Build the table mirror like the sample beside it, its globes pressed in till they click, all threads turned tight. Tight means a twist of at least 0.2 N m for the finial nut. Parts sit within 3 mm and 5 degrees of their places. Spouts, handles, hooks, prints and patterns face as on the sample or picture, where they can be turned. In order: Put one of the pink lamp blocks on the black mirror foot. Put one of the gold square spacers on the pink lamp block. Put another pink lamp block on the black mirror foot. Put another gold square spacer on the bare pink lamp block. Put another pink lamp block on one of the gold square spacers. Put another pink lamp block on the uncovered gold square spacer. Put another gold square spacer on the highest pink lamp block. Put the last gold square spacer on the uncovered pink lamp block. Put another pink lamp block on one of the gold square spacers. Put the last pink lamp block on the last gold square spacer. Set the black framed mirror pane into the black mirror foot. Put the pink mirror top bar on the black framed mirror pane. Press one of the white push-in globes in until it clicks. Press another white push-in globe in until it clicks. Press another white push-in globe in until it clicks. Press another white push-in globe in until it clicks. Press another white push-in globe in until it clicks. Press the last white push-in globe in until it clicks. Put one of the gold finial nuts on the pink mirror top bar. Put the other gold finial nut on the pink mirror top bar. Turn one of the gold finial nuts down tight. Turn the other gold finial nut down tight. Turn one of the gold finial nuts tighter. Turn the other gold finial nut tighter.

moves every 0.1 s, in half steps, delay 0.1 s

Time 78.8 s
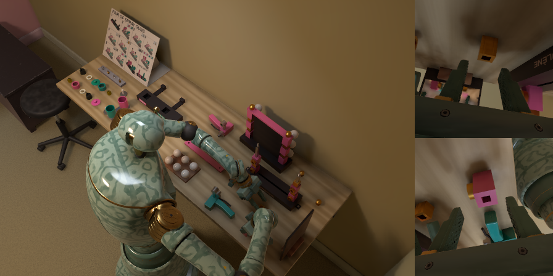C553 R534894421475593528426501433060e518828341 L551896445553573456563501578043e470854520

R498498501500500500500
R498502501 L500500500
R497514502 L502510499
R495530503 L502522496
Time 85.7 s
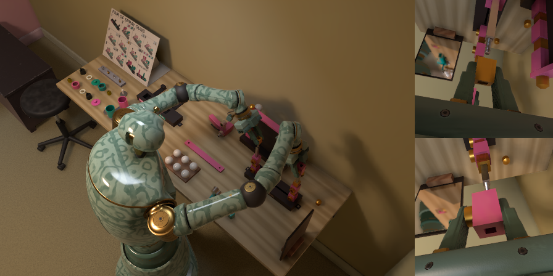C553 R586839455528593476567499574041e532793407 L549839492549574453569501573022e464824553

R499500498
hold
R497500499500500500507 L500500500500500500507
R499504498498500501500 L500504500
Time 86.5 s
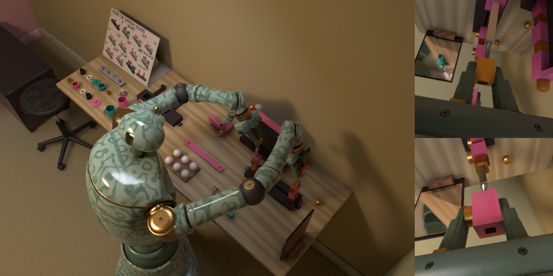C553 R587841455528593475568500573041e532795409 L549841492549574453569501573022e463826553

R499526498 L499534498
R499532498 L500540500
R499538498 L499550498
R500540500 L498562501
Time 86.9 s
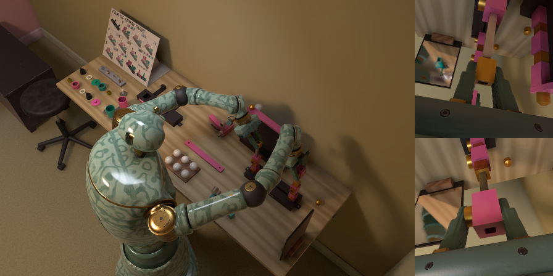C553 R587847455528592474568500573041e532798408 L549848492549574453569501573022e462830552

R500544500 L498568501
R498540501 L498562501
R497534499 L499550498
R497524499 L499534498
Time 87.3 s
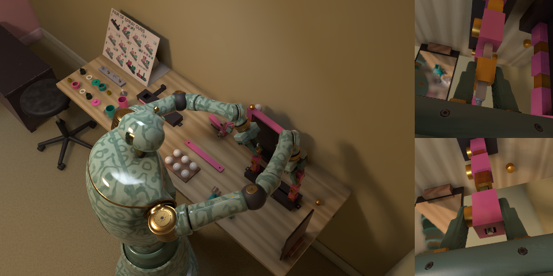C553 R587856455528592474568500573041e533802408 L549861492549574453569501573022e460838551

R497516499 L498520501
R498508501 L498508501
hold
hold
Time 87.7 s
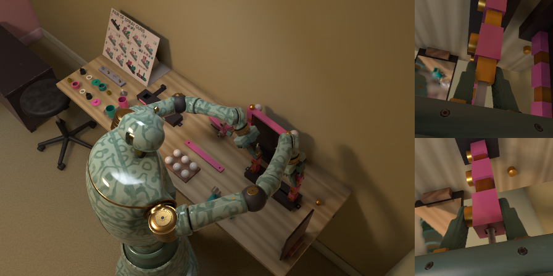C553 R587860455528592474568499573041e533804408 L549866492549573453569501573022e459840551

R498500501500500500516 L500500500500500500516
hold
R500500500
L499498498
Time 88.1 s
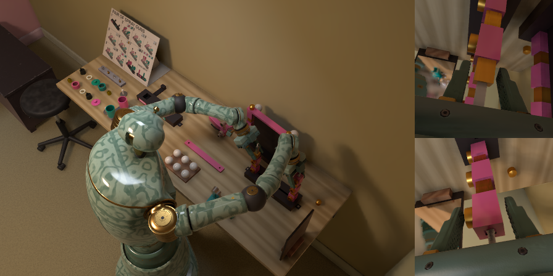C553 R587860455528592474568500573057e533805408 L549867492549573453569501573038e458841551

R499496498 L497496499
R497486502 L492488505
R492474505 L483478511
R488462510 L471468511
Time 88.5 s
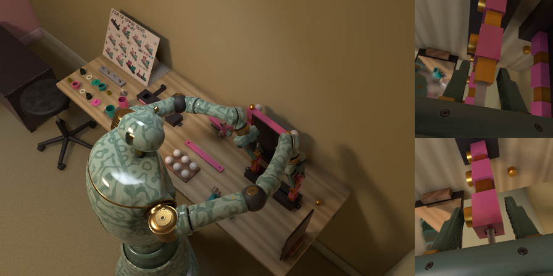C553 R587859455528592474568499573057e533804408 L548866492549573453569501573038e458840551

R486454511 L459462507
R486448511 L446464497
R487448509 L439468486
R490450506 L443476477
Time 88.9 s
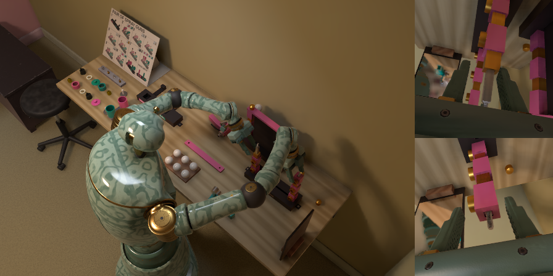C553 R585851458528592474568499573057e532799409 L540859494549573453568500573038e453837557

R493460504 L454484477
R498476501 L473492484
hold
hold
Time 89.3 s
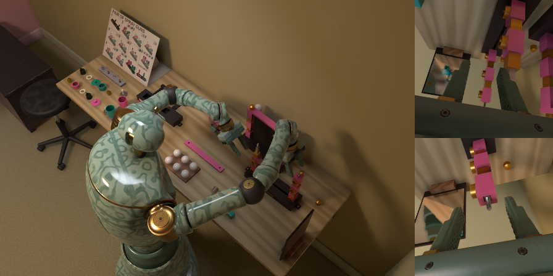C553 R583842459528592474568499573057e531795410 L531855490549573453569500573038e450835560

hold
hold
L497498499
R497494499 L497492499e501486502
R497478499e494482502 L499478498e498468501
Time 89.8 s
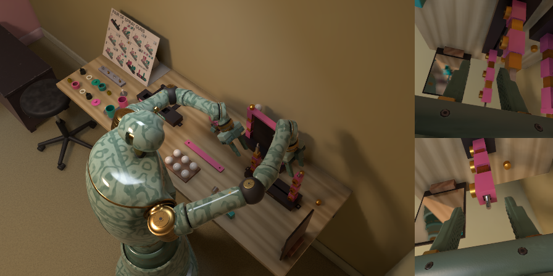C553 R583842459528592474568499573057e531795410 L531855490549573453569501573038e450835560

R497460499e487468506 L499462498e494450499
R496446498e484462508 L497448499e493440497
R497444499e485462510 L497444499e493438497
R500450500e486468511 L498450501e495444496
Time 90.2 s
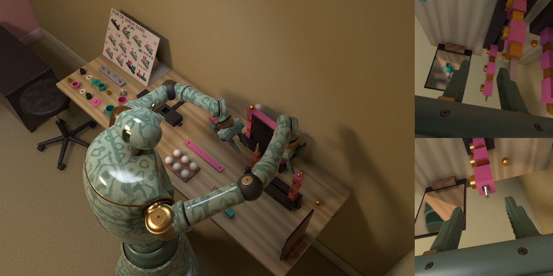C553 R583835459528592474568499573057e529789411 L531848489549573453569501573038e449826560

R500462500e488474510 L500460500e494454494
R500470500e488478510 L500466500e493458493
R500476500e489484512 L500476500e493462493
R500492500e494498506
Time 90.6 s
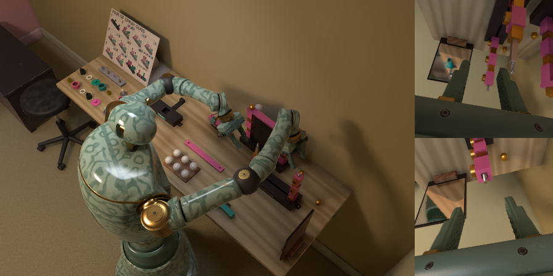C553 R583826459528592474568500573057e526783414 L531839489549573453569501573038e448815559

Re500506504
hold
hold
hold
